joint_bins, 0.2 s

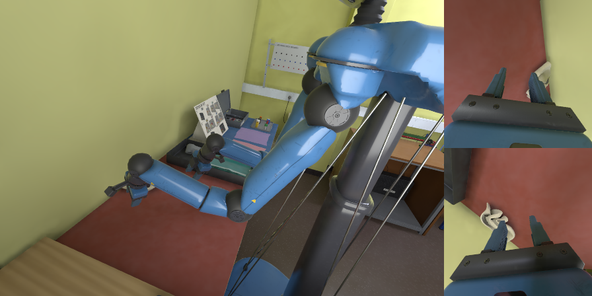R joints -34 6 106 -19 -94 -23, 497 -26 124, 44 -10 -89, -70 59 -41, 48. L joints 7 19 89 19 -87 -130, 627 212 127, 38 -27 -88, 72 -52 47, 49. Torso joints 728. Base. Camera 183 761 704, 21 -87 -45, -94 -30 14

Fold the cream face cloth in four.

153 116 139 156 156 117 106 129 128 128 128 128 127 133 128 128 128 128
